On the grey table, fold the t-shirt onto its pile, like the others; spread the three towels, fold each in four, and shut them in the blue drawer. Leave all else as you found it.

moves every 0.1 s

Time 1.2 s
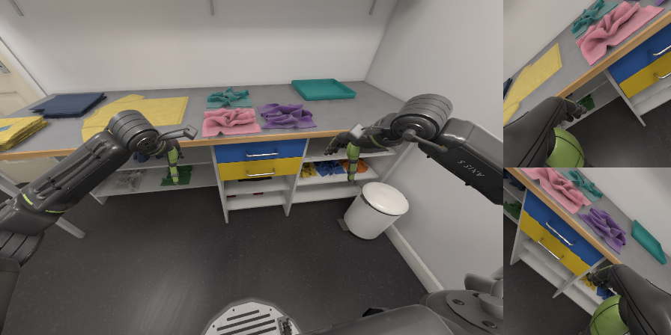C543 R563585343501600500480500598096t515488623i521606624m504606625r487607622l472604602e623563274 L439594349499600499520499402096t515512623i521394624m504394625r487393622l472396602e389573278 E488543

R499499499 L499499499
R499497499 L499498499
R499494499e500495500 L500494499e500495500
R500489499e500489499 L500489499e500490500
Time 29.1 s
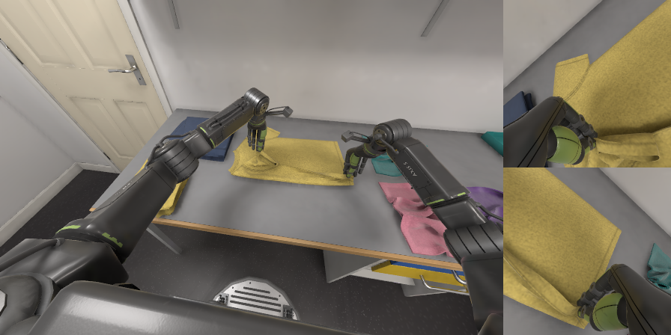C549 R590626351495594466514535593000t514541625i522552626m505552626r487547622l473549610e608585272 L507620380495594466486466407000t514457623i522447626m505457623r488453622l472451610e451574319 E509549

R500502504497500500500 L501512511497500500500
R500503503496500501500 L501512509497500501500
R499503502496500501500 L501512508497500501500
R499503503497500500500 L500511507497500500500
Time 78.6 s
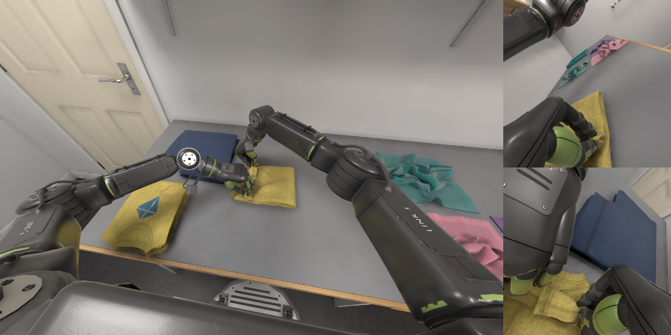C549 R498626364533594495411533531000t513538623i522549625m503548626r488547622l472549609e552569304 L493627330534594494406534497001t515462624i522446626m505447626r487452622l472451609e392584293 E509549

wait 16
L500499499501500501500
R500499499500500502500t507535481i497480489m502492494r499504500l499503501e501496501 L499499499501500502500t505464480i497521489m499509494r500497500l499496501
R500500499500500503500t504512494i499499498m501508499r499514501l498512501 L499499499500500503500t502487494i499503497m499496498r500489500l498489501
R500499499501500503500t502488501i500518500m500520500r499526502l500523501 L499500499500500503500t500511500i499482500m499487499r499480500l499478501
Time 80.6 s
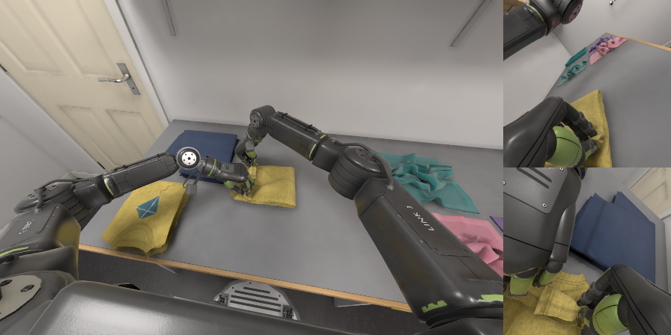C549 R498626364531595495410531531000t513540623i522552626m505551626r487551622l471553610e553568304 L492626330531595495405531497002t515461624i522445626m504445625r487449622l471447610e392583293 E509549

R498499499501500503500t502480502i499522500r500518500 L498500499501500503500t500519500i499483499m500486499r500478499l501478500
R498499499501500504500t502476503i499521499m500517500r501509498l501511499 L497499499501500504500t500523501i499482499m500483500r501485499l502485499
R497500499501500505500t500487501i499510500r501505498l501506499e504499500 L497499499501500505500t500513501i499493500m500490501r501492499l502493499
R497500500501500506500t500497500i500502500l501504499 L496500500501500506500t500504501i500498500m500496501
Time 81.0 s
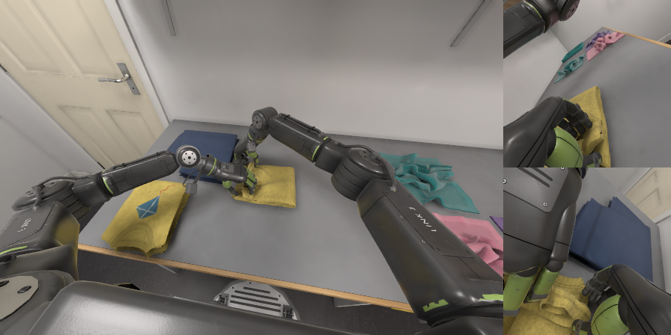C549 R496627364526597496409526532039t515519625i521574625m504572625r488570621l472572610e555568304 L491627330526597496403525498040t515481624i521426625m504426625r488427621l472426610e392582294 E509549

R496499500501500507500m500501500 L495500500501500507500t500499500r500499500
R495500499501500508500e505503500 L493500500501500508500t500498500i500501500
R492499500501500509500 L491499500501500508500
R489498501502500509500 L489498501502500509500
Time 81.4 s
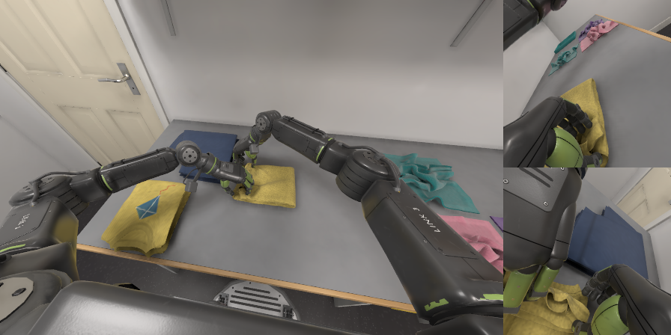C549 R493627365514599498406514532038t515520624i521573626m504573625r488573621l472576609e558569303 L487627331514599498401514498038t515480624i521426625m504427625r488426621l473425609e392579296 E509549

R487498501502500509500 L487498501502500510500
R488497501501500509500 L487498501501499509500
R493496500501499507500e500501500 L490496500501497507500
R498492499501498504500 L494493499501496504500
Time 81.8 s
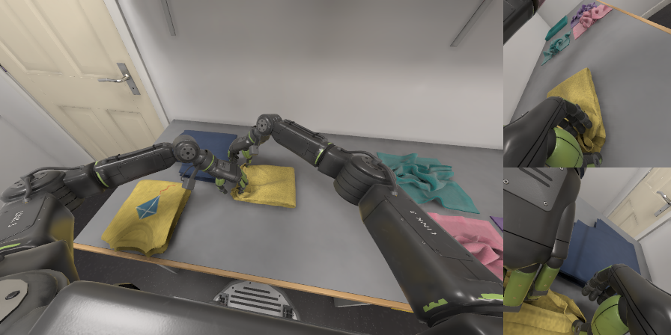C549 R487627366502600500405502531038t515520624i521573626m504573625r488573621l472576609e558571303 L481627332501600500400501496038t515479624i521427625m504427625r488426621l473425609e391576296 E509549

R501486499501497502500 L497487498500495502500
R502481499500497501500 L497481498500494501500
R504477499500497500500 L498477497500494500500
R504475499500497500500 L499475496500494500500
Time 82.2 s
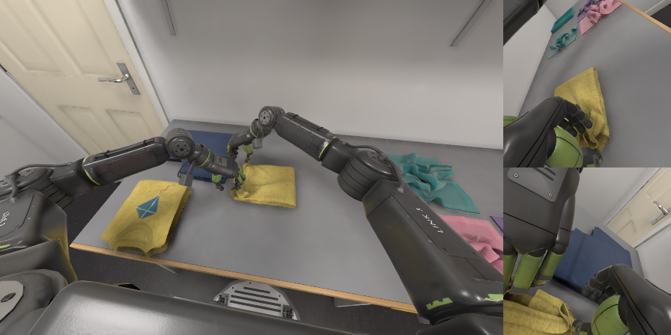C549 R488619366500600500404500527038t515520624i521573626m504573625r488573621l472576609e559568304 L479619331500600500401500487038t515479624i521427625m504427625r488426621l473425609e389573295 E509549

R505475498500497500500 L500474497500494500500
R506478498500498500500 L500477497500495500500
R504486498 L501486497
L501495498
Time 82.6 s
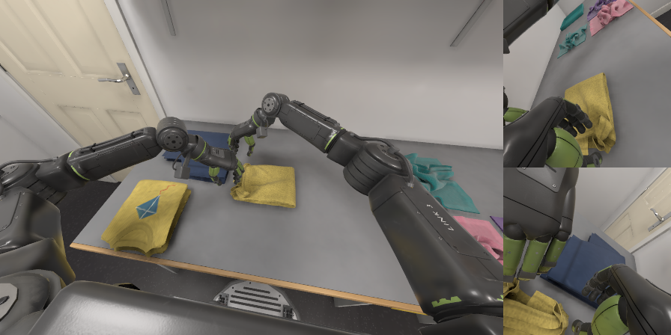C549 R489611366500600500403500524038t515520624i521573626m504573625r488573621l472576609e560564304 L479611330500600500402500481038t515479624i521427625m504427625r488426621l473425609e387569295 E509549

hold
hold
R501499499
hold
L502499499
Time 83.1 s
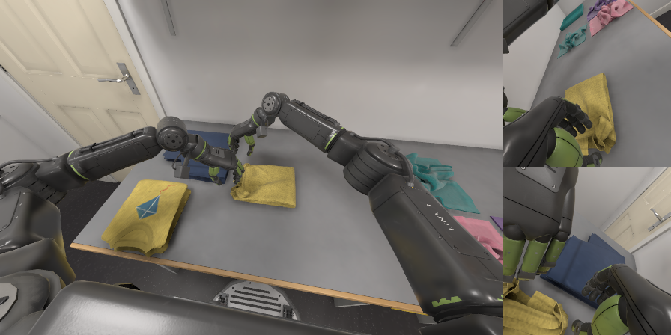C549 R489611366500600500403500524038t515520624i521573626m504573625r488573621l472576609e560564304 L479611330500600500402500481038t515479624i521427625m504427625r488426621l473425609e388569295 E509549

hold
hold
hold
R507500497500499500500t500512500i500488500m500488500r500489500l500488500 L511499499500503500500t500488500i500512500m500512500r500512500l500511500
R515501495500498500500t500511498i500494499m500497499r500494500l500494500 L522501499500506500500
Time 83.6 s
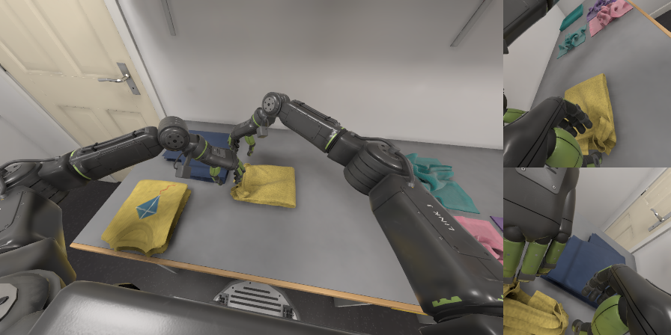C549 R491611365500600500403500524034t515522625i521571626m504571626r488571622l472573609e562565304 L481611330500600500402500483034t515477624i521429626m504429626r488429622l472427610e389570297 E509549

R520502494t500504500i500496500m500496500r500497500l500497500 L527503500500508500500t500496499i500503499m500502499r500506500l500506500e521504518
R519504494500499501500t500503500i500495500m500495500r500495500l500496500 L528504500500509500500t501482495i500510497m500505498r500503500l500503500
R518506494500498500500t500501501i500496500m500496500r500495500 L527505499500510500500t500496499i500504499m500502499
R517507494500498500500t500503500i500495500m500495500 L524507499500511500500t502482494i500512497m500508498
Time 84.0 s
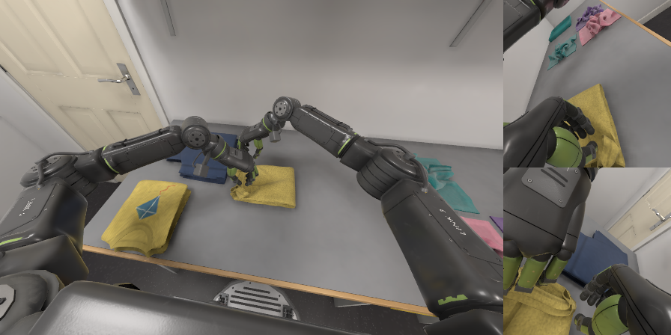C549 R498614363500600500402500521018t515530624i521563626m504563625r488563622l472565610e569567302 L492613331500600500400500496007t516461622i521441624m504438624r488437622l472435610e399573304 E509549

R514507495500498500500t500509498i500494499m500497499 L520508500501511500500t503475487i499515494m500509497r500501500
R512510496500498500500t502523492i499487496m500493498 L517510500501511500500t500501501i500499501m500499501
R509513497t500506498i500496499m500498499 L512513500500508500500t500503502i500499501m500498501
R506515498t499493502i500505501m500501501e503504498 L508516500500505500500t499514506i501495502m500495503
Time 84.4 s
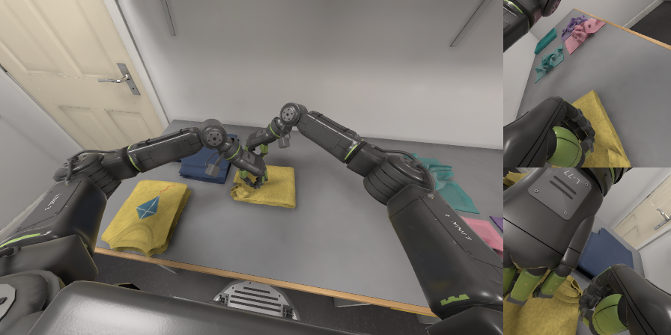C549 R503618362500600500402500519000t516544621i521555624m504558624r488562621l472564609e573570301 L499618331500600500401500512000t516457621i521443624m504441624r488438622l472436610e407576308 E509549

R504517498e500506499 L505517500500503500500
R504518499 L504518500i500496501
R502516499 L502516500500501500500
R501512499 L501512499
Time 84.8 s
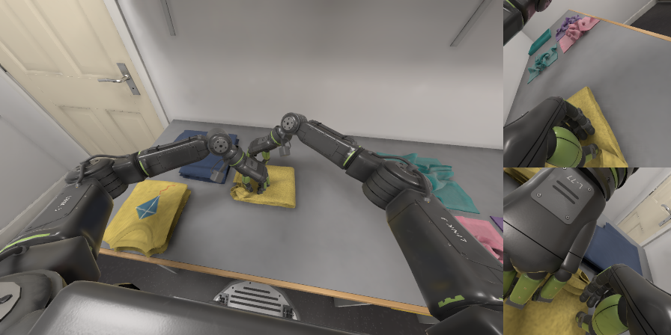C549 R505626362500600500402500519013t515533624i521561625m504561625r488562621l472564609e573573300 L501626331500600500401500515013t514467625i521439625m504439626r488438622l472436610e409580308 E509549

R500510499 L500509499
R500508499 L500509499
R501506499 L501507499
R501505499 L501505499
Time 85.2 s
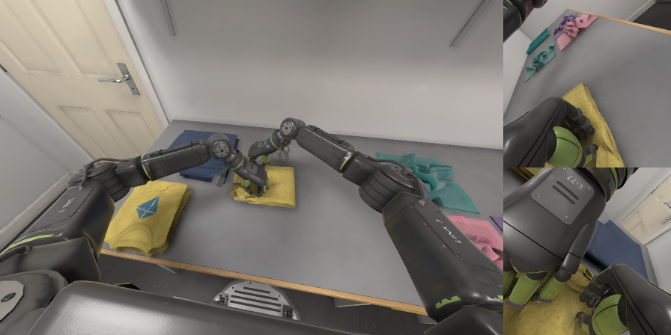C549 R505630362500600500402500519014t515533624i521561625m504561625r488562621l472564609e572576299 L501630331500600500401500515013t514467625i521439625m504439626r488438622l472436610e409582308 E509549

R500504499 L500504499
R500503498 L500503499
Rt501500500 L500502499t501501499
R501501499
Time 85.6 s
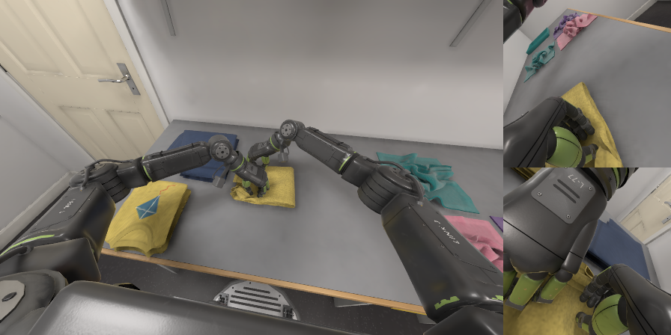C549 R505631362500600500402500519013t514533624i521561625m504561625r488562621l472564609e572576300 L501631332500600500401500515013t514467625i521439625m504439625r488438622l472436610e409582308 E509549

hold
Rt501500501 Lm500499500
hold
Rm500501500 Lt501498500i500501500m500501500r500506500l500506500
Lt501492498i500504499m500502499
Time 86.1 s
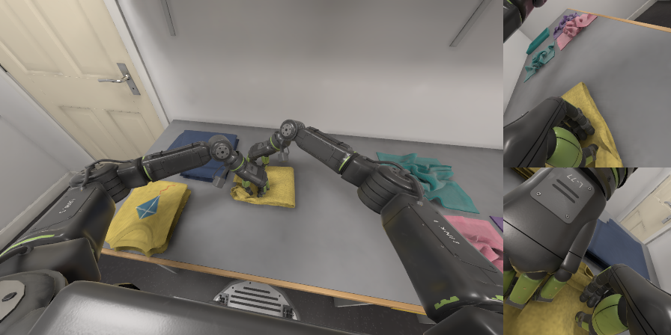C549 R505631362500600500402500519013t515533625i521561625m504561625r488562621l472564609e571576300 L501631332500600500401500515012t515467624i521439625m504440625r487441622l472439610e409582308 E509549

Lt501487496i500507498m500504499
Ri500499500 Ll500502499
Rt501499500 Lt501495499i500503499r500501500
Lt500501501i499500500r500501500l500501500
Lt500503502i500499501m500500501l500501500
Lt500504502r500502500l500502500
